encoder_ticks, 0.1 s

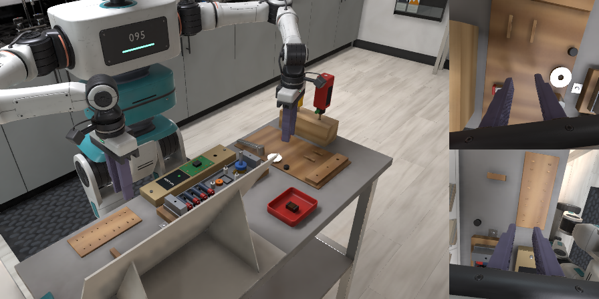R joints 90 55 -90 122 -90 90 -28, 381 -217 108, 0 0 -100, -100 -8 0, 30. L joints 93 67 -102 109 -92 79 -115, 429 328 61, 2 -2 -100, 38 -92 3, 38. Torso joints 393. Base. Camera 1088 -489 696, -64 53 -55, 65 76 -2
3073,2675,1021,3432,1024,3071,1732,30,3101,2805,888,3283,1004,2945,735,38,393,0,0,2048

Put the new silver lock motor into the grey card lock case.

3073,2675,1021,3432,1024,3072,1732,30,3103,2868,885,3321,994,2960,615,38,393,0,0,2048
